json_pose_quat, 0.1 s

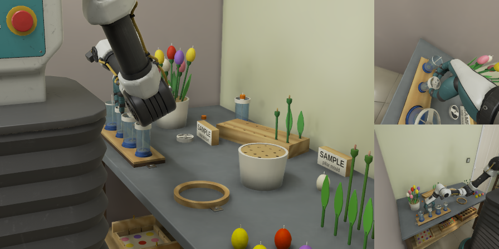R 497 -398 109, -1 0 -100, 98 -22 -1, 32, tips 16 23 124, 23 69 125, 7 69 125, -10 43 56, -22 42 51. Base. Camera -1003 97 523, 87 -41 -29, -43 -90 1
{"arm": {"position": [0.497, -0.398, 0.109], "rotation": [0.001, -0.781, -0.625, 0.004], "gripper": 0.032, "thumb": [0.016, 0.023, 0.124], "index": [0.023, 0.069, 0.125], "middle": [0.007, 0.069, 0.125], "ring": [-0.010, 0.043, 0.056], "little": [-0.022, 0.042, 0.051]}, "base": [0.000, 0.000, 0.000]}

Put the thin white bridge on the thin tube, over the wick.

{"arm": {"position": [0.497, -0.398, 0.107], "rotation": [0.000, -0.781, -0.625, 0.004], "gripper": 0.016, "thumb": [0.016, 0.035, 0.122], "index": [0.023, 0.063, 0.124], "middle": [0.007, 0.065, 0.124], "ring": [-0.011, 0.043, 0.056]}}
